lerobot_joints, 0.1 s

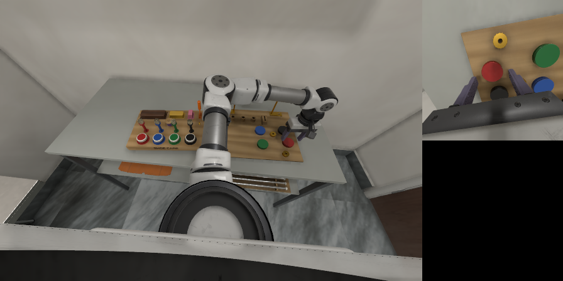R joints -7 94 97 96 86 83 89, 647 -347 53, 0 0 -100, -6 100 0, 68. Torso joints 577. Base. Head 4 56. Camera 241 5 597, 56 4 -83, 7 -100 0
{"j1.pos": -7.0, "j2.pos": 94.4, "j3.pos": 97.0, "j4.pos": 95.6, "j5.pos": 86.0, "j6.pos": 82.6, "j7.pos": 88.5, "grip.pos": 62, "t1.pos": 577.4, "forward.pos": 0.0, "left.pos": 0.0, "turn_left.pos": 0.0, "pan.pos": 3.9, "tilt.pos": 56.0}

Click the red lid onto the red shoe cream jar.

{"j1.pos": -7.0, "j2.pos": 94.1, "j3.pos": 97.4, "j4.pos": 95.8, "j5.pos": 86.6, "j6.pos": 82.2, "j7.pos": 88.4, "grip.pos": 62, "t1.pos": 577.3, "forward.pos": -0.1, "left.pos": -0.1, "turn_left.pos": 0.0, "pan.pos": 3.9, "tilt.pos": 56.0}
